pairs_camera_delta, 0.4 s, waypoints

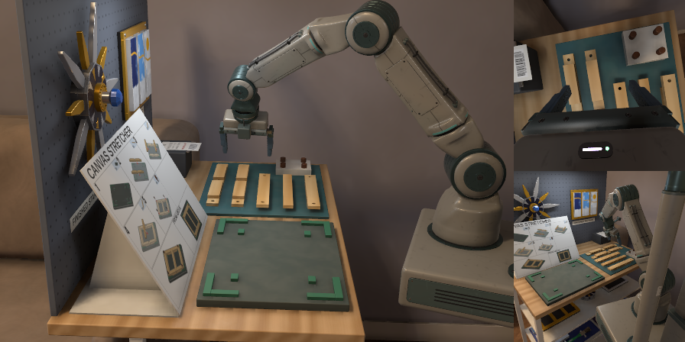R -26 -59 1632, 2 70 71, 99 7 -10, 110. Camera 1386, 2 -94 -33

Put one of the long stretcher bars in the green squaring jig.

position x=-11 y=+1 z=-2 rotation rx=+1.2 ry=-3.9 rz=-2.6
